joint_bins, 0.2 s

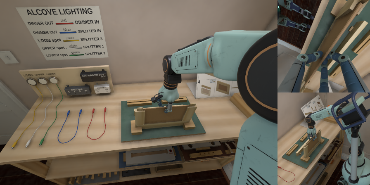R joints -3 12 105 -1 59 5, 425 23 176, -6 -1 -100, 100 -2 -6, 2, tips 0 -11 147, 7 5 145, -4 5 146. Torso joints 270. Base. Camera 55 201 664, 72 -8 -69, -10 -99 0

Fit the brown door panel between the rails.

128 129 129 128 126 128 0 128 128 128 128 128 128 128 128 128 128 128 128 128
